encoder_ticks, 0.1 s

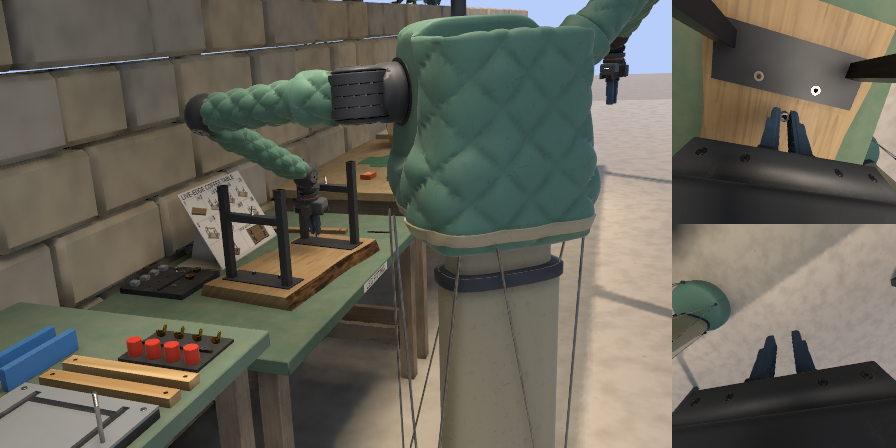R joints 3 132 -35 107 -50 56 136, 507 -770 1221, 0 0 -100, 55 -84 0, 22. L joints 85 38 -118 92 82 -48 13, 817 181 827, 13 -14 -98, -71 -70 1, 12. Torso joints 800. Base. Camera -1425 729 1491, 93 -26 -27, -28 -96 -6
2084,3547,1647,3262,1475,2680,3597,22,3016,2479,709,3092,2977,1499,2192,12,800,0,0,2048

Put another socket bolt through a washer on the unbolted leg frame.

2086,3549,1647,3262,1476,2682,3596,22,3010,2434,701,3087,2960,1504,2240,0,797,0,0,2048
